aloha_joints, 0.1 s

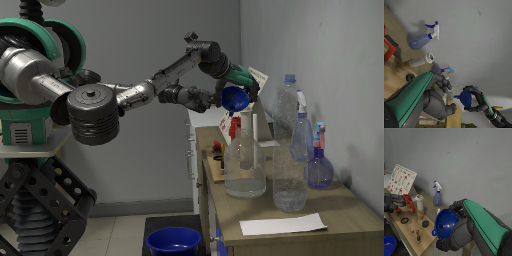R joints 61 46 -51 103 74 -53 33, 541 -55 1125, -2 53 -85, 92 34 19, 72, tips 15 4 125, 21 91 126, 4 91 125, -12 88 122, -28 88 109. L joints 10 63 -24 115 137 -15 35, 483 137 1112, 13 -98 17, -93 -6 35, 35, tips 15 -22 124, 24 -72 126, 6 -71 126, -10 -40 66, -21 -39 59. Torso joints 340. Base. Camera 363 -1371 1331, 5 98 -21, 100 -6 -5
[0.173, 1.096, -0.414, 2.014, 2.383, -0.269, 0.607, 0.36, 0.015, -0.022, 0.124, 0.024, -0.072, 0.126, 0.006, -0.071, 0.126, -0.010, -0.040, 0.066, -0.021, -0.039, 0.059, 1.069, 0.800, -0.889, 1.799, 1.300, -0.930, 0.584, 0.75, 0.015, 0.004, 0.125, 0.021, 0.091, 0.126, 0.004, 0.091, 0.125, -0.012, 0.088, 0.122, -0.028, 0.088, 0.109, 0.340, 0.000, 0.000, 0.000]

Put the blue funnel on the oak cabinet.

[0.246, 1.138, -0.493, 2.034, 2.340, -0.216, 0.647, 0.42, 0.015, -0.019, 0.124, 0.024, -0.074, 0.126, 0.006, -0.074, 0.126, -0.010, -0.040, 0.066, -0.021, -0.039, 0.059, 0.962, 0.834, -0.834, 1.831, 1.365, -0.800, 0.609, 0.60, 0.015, 0.016, 0.125, 0.020, 0.084, 0.126, 0.004, 0.086, 0.125, -0.012, 0.086, 0.122, -0.028, 0.089, 0.109, 0.340, 0.000, 0.000, 0.000]
